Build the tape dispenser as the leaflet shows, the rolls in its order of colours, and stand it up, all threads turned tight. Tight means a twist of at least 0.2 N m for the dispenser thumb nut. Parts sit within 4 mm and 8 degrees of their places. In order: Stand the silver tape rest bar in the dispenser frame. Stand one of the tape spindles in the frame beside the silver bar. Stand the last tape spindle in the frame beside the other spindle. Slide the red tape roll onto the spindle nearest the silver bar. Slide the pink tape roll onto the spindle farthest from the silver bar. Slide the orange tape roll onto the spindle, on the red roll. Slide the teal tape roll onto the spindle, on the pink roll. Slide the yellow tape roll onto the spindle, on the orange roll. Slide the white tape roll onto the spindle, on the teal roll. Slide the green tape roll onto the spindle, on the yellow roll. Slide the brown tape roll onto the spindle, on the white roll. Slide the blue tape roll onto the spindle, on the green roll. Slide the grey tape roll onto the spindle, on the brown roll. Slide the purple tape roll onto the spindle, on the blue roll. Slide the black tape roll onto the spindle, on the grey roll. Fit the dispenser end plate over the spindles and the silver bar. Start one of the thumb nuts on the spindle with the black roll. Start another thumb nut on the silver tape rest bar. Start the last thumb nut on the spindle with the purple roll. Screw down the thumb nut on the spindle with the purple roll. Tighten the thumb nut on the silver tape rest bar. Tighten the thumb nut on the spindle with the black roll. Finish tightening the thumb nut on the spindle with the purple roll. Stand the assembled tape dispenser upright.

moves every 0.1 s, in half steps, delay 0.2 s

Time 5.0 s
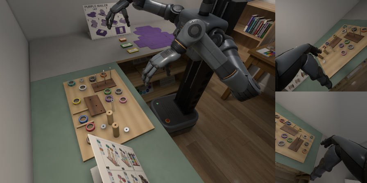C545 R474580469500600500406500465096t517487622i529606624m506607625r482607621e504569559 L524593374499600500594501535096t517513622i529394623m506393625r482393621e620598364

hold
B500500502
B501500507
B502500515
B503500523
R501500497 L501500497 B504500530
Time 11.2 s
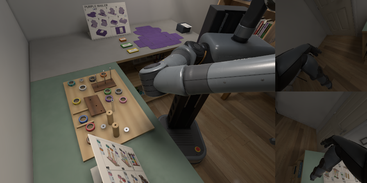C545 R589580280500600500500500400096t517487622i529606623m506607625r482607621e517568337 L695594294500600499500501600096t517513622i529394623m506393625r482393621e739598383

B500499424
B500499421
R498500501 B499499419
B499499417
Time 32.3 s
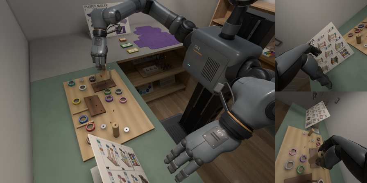C545 R459604405499600499493499400022t517527624i525567625m506565625r487542557e515556499 L539593290499600500589501545096t517513622i529394623m506393625r482393621e635598290

R482502563
R490510534
R498510510
R500506500
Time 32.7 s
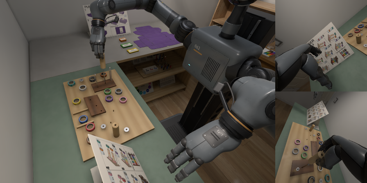C545 R454602424499600499493499400022t517527624i525567625m506565625r486543556e521556506 L539593290499600500589501545096t517513622i529394623m506393625r482393621e635598290

hold
hold
hold
R497508499
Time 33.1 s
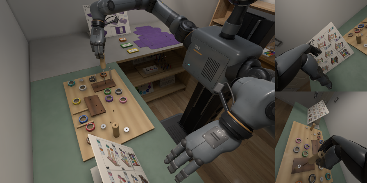C545 R454603426499600500493500400022t517527624i525567625m506565625r486543556e521556506 L539594290499600500589501545096t517513622i529394623m506393625r482393621e635598290

R495518498499502498500
R496520497
R499516498
R500514500
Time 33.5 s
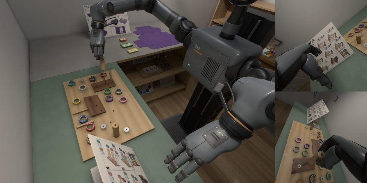C545 R453606425500600500493500400022t517527624i525567625m506565625r486543556e521557506 L539593290499600500589501545096t517513622i529394623m506393625r482393621e635598290

R500514500
R502514499
R500512500
R500506500
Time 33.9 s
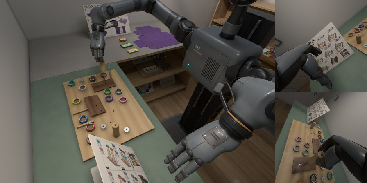C545 R453609425500600500493500400022t517527624i525567625m506565625r486543556e520557506 L539593290499600500589501545096t517513622i529394623m506393625r482393621e635598290

R500502500
hold
hold
R500528500
R500560500
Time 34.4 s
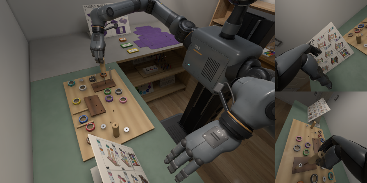C545 R453611425500600500493500400022t517527624i525567625m506565625r486543556e520558506 L539593290499600500589501545096t517513622i529394623m506393625r482393621e635598290

R500582500
R500588500e490512494
R500578500
R500560500
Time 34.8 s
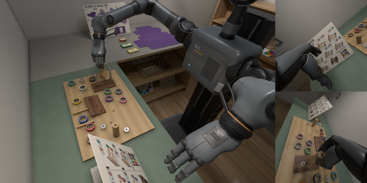C545 R453622425500600500493500400022t517527623i525567625m506565625r486543556e519560505 L539593290499600500589501545096t517513622i529394623m506393625r482393621e635598290

R501536502
hold
R500500500t502511497i499494498
hold
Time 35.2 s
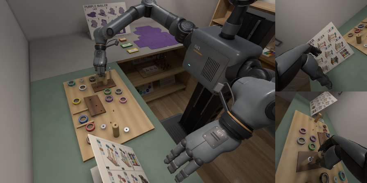C545 R453635425500600500493500400022t517527623i525567625m506565625r486543556e517563504 L539594290499600500589501545096t517513622i529394623m506393625r482393621e635598290

Rt502508498i500495498m500496498
R500502500t500503500i500498500m500499500
Rt499500500i500501500m500501500
Rt499499500i500502500m500502500
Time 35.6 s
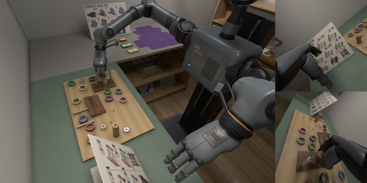C545 R453636425500600500493500400022t517527623i525567624m506564625r486543556e517563504 L539594290499600500589501545096t517513622i529394623m506393625r482393621e635598290

Rt500498500i500502500m500502500
R500500500t500498500i500502500m500503500
R500494500t500495500i500505500m500507500r500499502
R502474499t500490500i501510500m500512500r500499505
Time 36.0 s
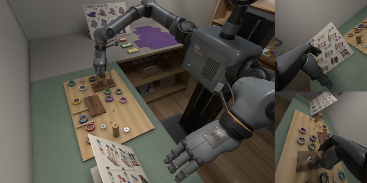C545 R453636425500600500493500400026t517525624i526569624m506566625r486543556e517563504 L539593290499600500589501545096t517513622i529394623m506393625r482393621e635598290

R503452496t500490500i501509500m500511500r500497506
R507428483r500498506
R512410465r500499505
R520420441i500501500r500500504
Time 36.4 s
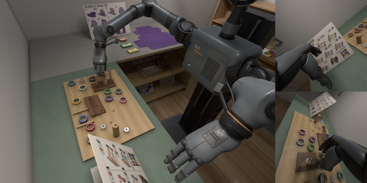C545 R453631425500600500493500400044t517517624i526578625m506577625r487541561e518562505 L539594290499600500589501545096t517513622i529394623m506393625r482393621e635598290

R528440417e481482471
R532468402
R535492395
R534510394
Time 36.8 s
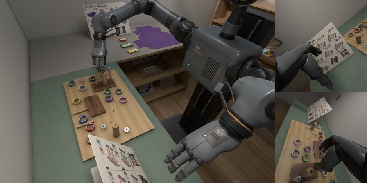C545 R457614413500600500493500400050t517513624i527580625m506580625r487540566e517558502 L539593290499600500589501545096t517513622i529394623m506393625r482393621e635598290

R534518394e464500442
R535526395e466498436
R535528395499500503500
R534530398
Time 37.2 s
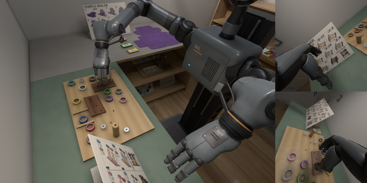C545 R465615389500600500493500400050t517513624i527580625m506580625r487540566e509558490 L539593290499600500589501545096t517513622i529394623m506393625r482393621e635598290

R534532398
R533532396e478506415
R533532396e483504408
R533526399
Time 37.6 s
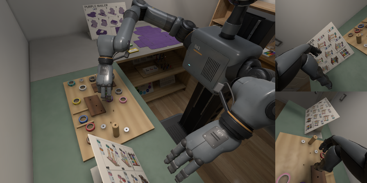C545 R472621366500600500493500400050t517513624i527580625m506580625r487540566e502559474 L539593290499600500589501545096t517513622i529394623m506393625r482393621e635598290

R531520404499500503500
R524512423
R517506445
R508502471
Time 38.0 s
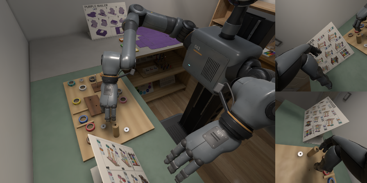C545 R480627344499600500493500400050t517513624i527580625m506580625r487540566e499561454 L539594290499600500589501545096t517513622i529394623m506393625r482393621e635598290

hold
R498500501
hold
R498504501t500503500i500497500m500497500
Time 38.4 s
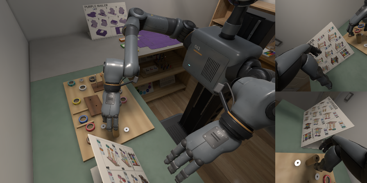C545 R482627336499600500493500400050t517513624i527580625m506580625r487540566e499562447 L539594290499600500589501545096t517513622i529394623m506393625r482393621e635598290

R500526500t500505500i500495500m500495500e499506498
R498546501t500505500m500495500e498512492
R498548501t500505500i500495500m500495500
R498536501t500504500i500495500m500495500
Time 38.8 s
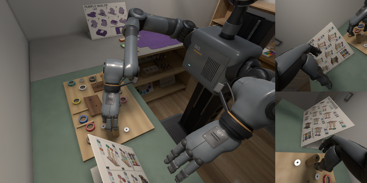C545 R482630336499600500493499400045t517515624i526577625m506578625r487540566e499563447 L539593290499600500589501545096t517513622i529394623m506393625r482393621e635598290

R500518500t500504500i500495500m500494500
Rt500504500i500495500m500494500
Rt500504500i500495500m500494500
Rt500505500i500495500m500494500
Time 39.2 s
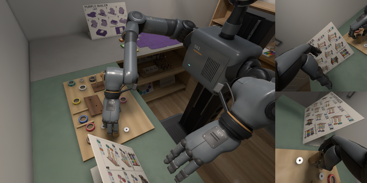C545 R482638336499600500493499400034t517521624i526571625m506571625r487540566e499566446 L539594290499600500589501545096t517513622i529394623m506393625r482393621e635598290

Rt500505500i500495500m500494500
Rt500500499i500498500m500494500
Rt500504499m500498499
R501496502t501509498i500497499m500498498r500501498
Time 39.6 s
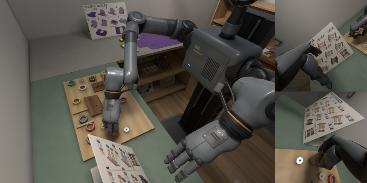C545 R482638336499600500493499400024t517524624i525566625m506565625r487540566e499566446 L539594290499600500589501545096t517513622i529394623m506393625r482393621e635598290

R500476500t501513498i500496499m500497498r500500497
R499450503t501509498i500497499m500497498
R492428520t501509498i500495498m500495498r500500497
R481418543r500500497e503464543
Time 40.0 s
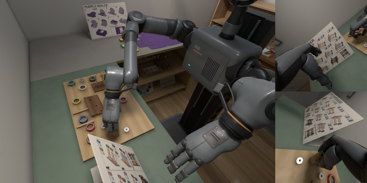C545 R482636336499600500493500400023t517526623i525566625m506564625r487540565e499565446 L539594290499600500589501545096t517513622i529394623m506393625r482393621e635598290

R468430570t501509498i500494499e504468563
R456446591t501511498r500500497e505480578
R450458601t501512497i499493499m500494498e508492583
R449462604r500501497e510498580
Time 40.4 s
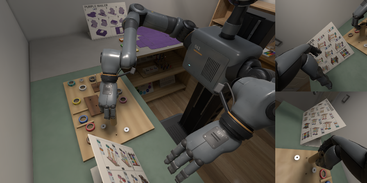C545 R478620345498600499493499400022t517526623i525566624m506564624r487540561e500559456 L539594290499600500589501545096t517513622i529394623m506393625r482393621e635598290

R450464605e515496575
R450466603e520492568
R449468604r500501499
R448470606
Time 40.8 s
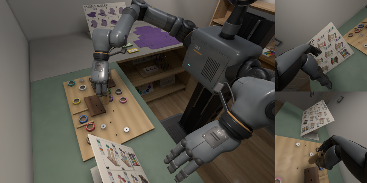C545 R467611367498600499493499400022t517526623i525566625m506563625r487541558e502557474 L539593290499600500589501545096t517513622i529394623m506393625r482393621e635598290

R448474606
R446476607
R447480604e520498535
R451488600e516496528
